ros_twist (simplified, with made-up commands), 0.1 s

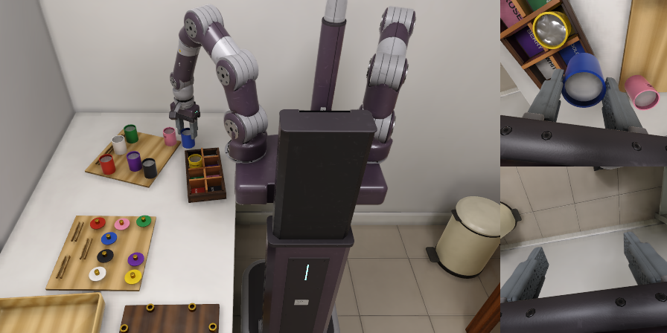R 309 -274 112, 0 0 -100, 0 100 0, 94. L 294 403 143, 0 1 -100, 48 88 0, 48. Base. Camera -930 191 1072, 74 -1 -67, -1 -100 1

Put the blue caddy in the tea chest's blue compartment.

right_twist: {linear: {x: 0.000, y: 0.000, z: 0.000}, angular: {x: 0.00, y: 0.00, z: 0.00}}
right_gripper: {position: 0.094}
left_twist: {linear: {x: -0.008, y: -0.049, z: -0.011}, angular: {x: 0.00, y: 0.00, z: 0.00}}
left_gripper: {position: 0.042}
cmd_vel: {linear: {x: 0.000, y: 0.000}, angular: {z: 0.00}}
